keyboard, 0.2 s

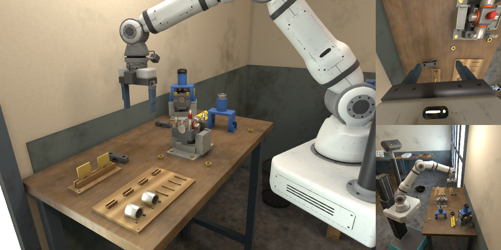R -158 236 792, -2 100 -4, 89 0 -46, 88. Base. Camera 407, -1 36 93, 100 2 0

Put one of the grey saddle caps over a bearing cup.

> a44 f9 s21 i2 q1 l1 z5
